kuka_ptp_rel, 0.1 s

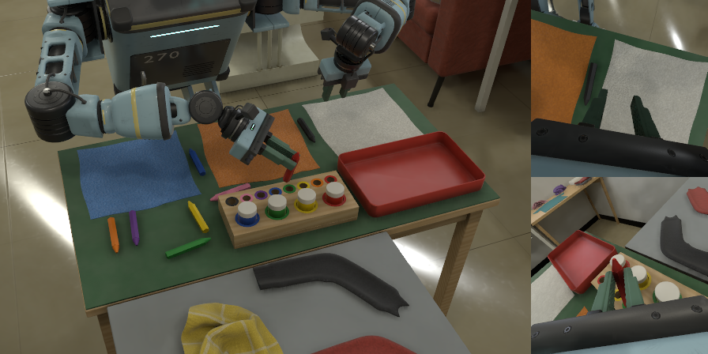R joints 120 20 -86 96 -129 37 48, 616 105 899, 52 71 -47, 75 -64 -14, 15. L joints 126 65 -82 118 112 -109 -123, 387 316 870, -34 0 -94, 0 100 -1, 37. Torso joints 279. Base. Camera 1518 -304 1731, -70 27 -67, 35 94 1

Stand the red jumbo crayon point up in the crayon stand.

R: PTP_REL {A1 -1.26, A2 -2.07, A3 0.56, A4 -1.17, A5 -4.09, A6 -2.05, A7 0.41}
R: GRIP(9.6)
L: PTP_REL {A1 0.19, A2 -0.01, A3 0.11, A4 0.00, A5 0.17, A6 -0.16, A7 0.08}
SET_torso({t1 -1.5})
